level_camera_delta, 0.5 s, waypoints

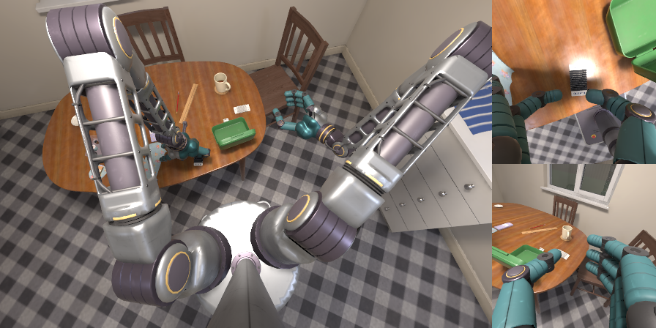R 184 875 638, -62 25 74, 72 -19 67, 59, tips 0 -45 232, 37 42 234, 0 42 234, -37 43 234. L -292 1080 470, 3 98 18, 100 -2 -6, 49, tips 0 40 210, 37 -163 208, 0 -38 212, -37 -163 208. Camera 1155, 0 93 36, 100 0 0

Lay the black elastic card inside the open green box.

R499498498500500500501t500500501i500500500m500500500r500500500 L515565512491493505501t500500500i500498498m500499500r500498498
